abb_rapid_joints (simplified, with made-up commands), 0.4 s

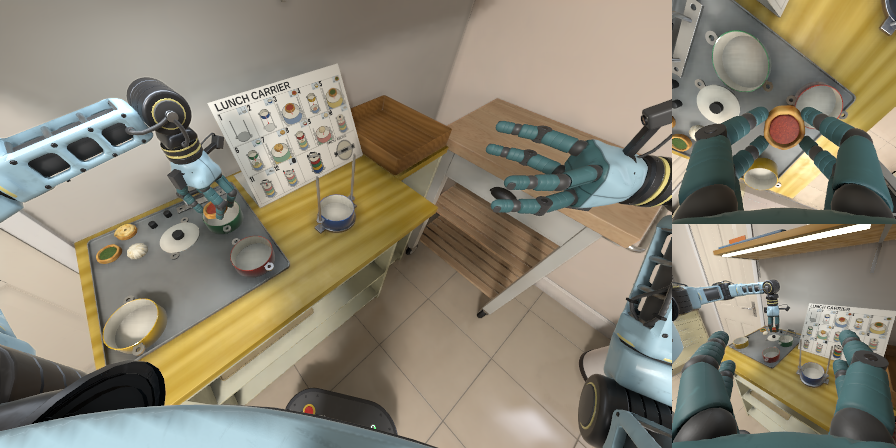R joints 25 26 11 113 -70 88 -128, 440 -154 354, 12 99 -7, 99 -13 -3, 112, tips 19 -66 131, 19 66 131, -19 66 131, -19 -66 131. L joints 86 74 -82 107 -90 95 -66, 443 354 160, 0 0 -100, -15 -99 0, 33, tips 19 25 130, 19 -24 131, -19 -25 131, -19 25 131. Torso joints 733. Base. Camera 127 16 567, 61 12 -78, 20 -98 0
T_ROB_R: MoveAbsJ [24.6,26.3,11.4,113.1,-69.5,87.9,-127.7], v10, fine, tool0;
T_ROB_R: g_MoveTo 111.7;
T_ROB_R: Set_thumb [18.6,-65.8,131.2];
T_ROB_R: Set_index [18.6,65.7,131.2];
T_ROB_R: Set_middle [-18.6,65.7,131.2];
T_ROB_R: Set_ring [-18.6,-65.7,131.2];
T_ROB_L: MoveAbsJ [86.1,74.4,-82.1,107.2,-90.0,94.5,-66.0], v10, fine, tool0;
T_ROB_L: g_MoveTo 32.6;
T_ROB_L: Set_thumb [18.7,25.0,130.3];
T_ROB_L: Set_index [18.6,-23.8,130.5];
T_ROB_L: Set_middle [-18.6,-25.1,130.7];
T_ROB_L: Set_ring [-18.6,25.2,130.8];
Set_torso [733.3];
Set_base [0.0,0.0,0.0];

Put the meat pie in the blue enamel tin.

T_ROB_R: MoveAbsJ [25.0,26.5,11.4,113.1,-69.4,87.9,-127.3], v10, fine, tool0;
T_ROB_L: MoveAbsJ [94.7,52.1,-82.4,93.4,-86.0,101.1,-53.2], v300, fine, tool0;
T_ROB_L: g_MoveTo 28.5;
T_ROB_L: Set_thumb [18.8,23.4,130.0];
T_ROB_L: Set_index [18.6,-21.3,129.9];
T_ROB_L: Set_middle [-18.6,-20.8,129.5];
T_ROB_L: Set_ring [-18.6,22.2,129.8];
Set_torso [730.7];
Set_base [-0.1,0.2,0.0];
